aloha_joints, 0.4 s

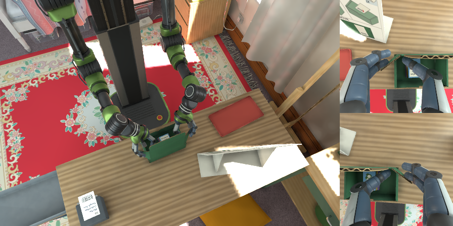R joints -5 8 93 41 -79 78, 612 -103 1036, 47 5 -88, 12 -99 1, 25, tips 0 -21 144, 12 19 145, -12 24 146. L joints -5 7 95 40 -77 80, 609 108 1037, 47 -3 -88, -8 -100 -1, 25, tips 0 21 144, 12 -20 145, -12 -23 146. Torso joints 815. Base. Camera 961 -149 2198, -38 18 -91, 40 92 1
[-0.085, 0.129, 1.652, 0.707, -1.350, 1.391, 0.20, 0.000, 0.021, 0.144, 0.012, -0.020, 0.145, -0.012, -0.023, 0.146, -0.085, 0.146, 1.629, 0.723, -1.370, 1.353, 0.20, 0.000, -0.021, 0.144, 0.012, 0.019, 0.145, -0.012, 0.024, 0.146, 0.815, 0.000, 0.000, 0.000]

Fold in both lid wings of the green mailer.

[-0.175, 0.018, 1.753, 0.572, -1.091, 1.628, 0.05, 0.000, 0.010, 0.141, 0.012, -0.012, 0.144, -0.012, -0.013, 0.143, -0.174, 0.030, 1.737, 0.591, -1.105, 1.590, 0.04, 0.000, -0.010, 0.141, 0.012, 0.011, 0.144, -0.012, 0.013, 0.143, 0.815, 0.000, 0.000, 0.000]
